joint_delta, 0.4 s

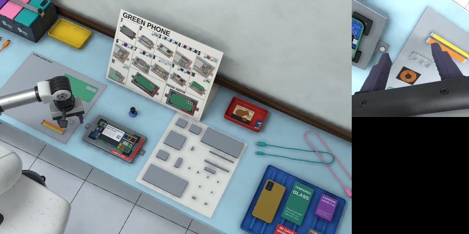R joints -82 97 77 127 76 96 89, 591 109 56, 0 -1 -100, -69 72 0, 63. Torso joints 504. Base. Camera -40 -593 1627, 46 21 -86, 47 -88 4

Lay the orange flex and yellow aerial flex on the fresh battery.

R400474506506528514924545 B500500500
